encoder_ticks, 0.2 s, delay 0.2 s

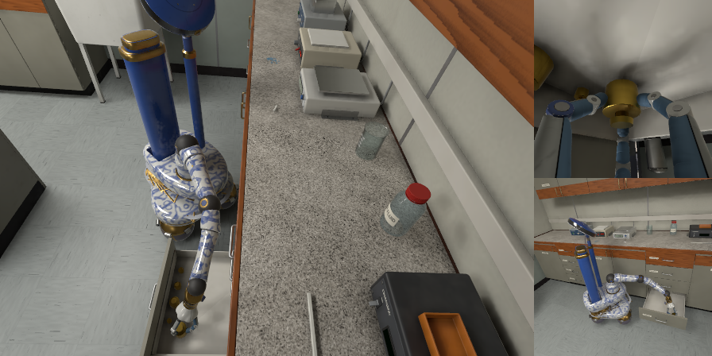R joints 15 96 -58 44 50 38 -21, 587 -463 43, 7 -49 -87, 92 -31 25, 45, tips 0 -33 146, 26 15 147, -24 14 146. Torso joints 25. Camera 987 -502 1402, -42 51 -75, 71 70 8
2215,3142,1385,2549,2619,2484,1811,45,0,-33,146,26,15,147,-24,14,146,25

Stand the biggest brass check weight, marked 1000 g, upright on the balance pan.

2206,3142,1376,2562,2634,2481,1803,30,0,-6,135,-9,-5,124,10,-5,124,66
